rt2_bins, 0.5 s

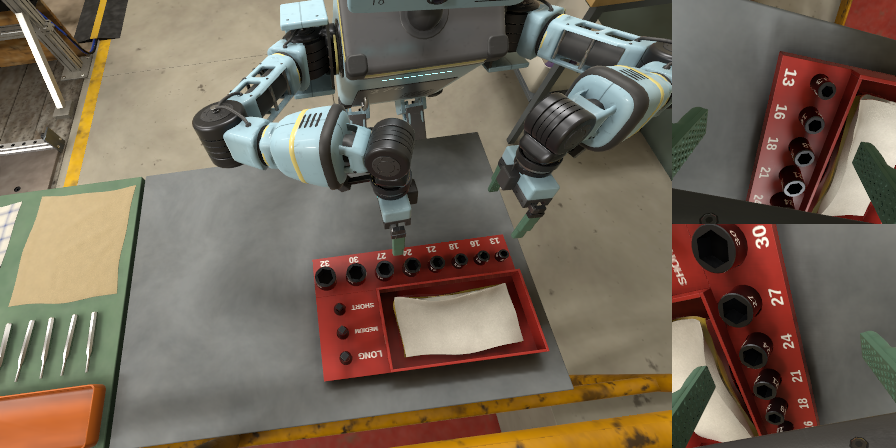R 533 -126 145, 17 7 -98, -98 1 -17, 110. L 533 108 146, 19 -6 -98, 98 0 19, 110. Base. Camera 802 -240 775, -42 0 -91, 13 99 -6

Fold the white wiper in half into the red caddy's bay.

0 56 124 142 127 132 128 0 57 137 142 128 132 127 0 128 128 128
